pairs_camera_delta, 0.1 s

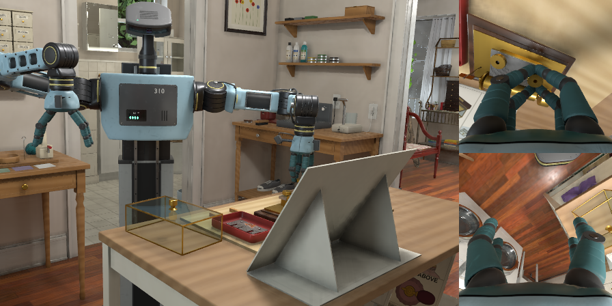R -440 -32 1204, -3 98 18, 99 1 15, 112, tips 19 -66 131, 19 66 131, -19 66 131, -19 -66 131. L 217 78 1383, -4 98 18, 41 -14 90, 0, tips 19 5 131, 19 -7 131, -19 -6 131, -19 6 131. Base. Camera 435, 3 -98 -18

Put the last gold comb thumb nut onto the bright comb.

R: position x=+0 y=+0 z=+0 rotation rx=+0.0 ry=+0.0 rz=-0.1 | L: position x=+5 y=+0 z=-2 rotation rx=+0.0 ry=-0.8 rz=-0.5 thumb thumb_x=+0 thumb_y=-4 thumb_z=-2 index index_x=+0 index_y=+7 index_z=-3 middle middle_x=+0 middle_y=+6 middle_z=-3 ring ring_x=+0 ring_y=-6 ring_z=-3 | base forward=+0 left=+0 turn_left=+0.0
